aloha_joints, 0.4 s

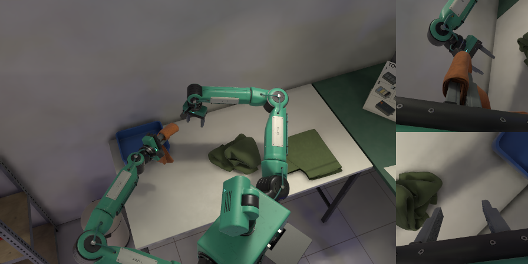R joints 123 55 -110 98 -71 95 -65, 578 -340 243, 0 0 -100, 96 27 0, 66. L joints 119 28 -106 104 20 13 28, 556 -128 390, 11 -98 -14, -43 8 -90, 7. Torso joints 528. Base. Camera -149 489 1650, 39 -45 -80, -77 -64 -1
[2.075, 0.485, -1.847, 1.809, 0.341, 0.228, 0.486, 0.06, 2.146, 0.952, -1.923, 1.707, -1.239, 1.651, -1.134, 0.60, 0.528, 0.000, 0.000, 0.000]

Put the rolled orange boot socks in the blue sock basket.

[2.084, 0.497, -1.809, 1.803, 0.225, 0.221, 0.351, 0.00, 2.146, 0.952, -1.923, 1.707, -1.239, 1.650, -1.134, 0.60, 0.528, 0.000, 0.000, 0.000]
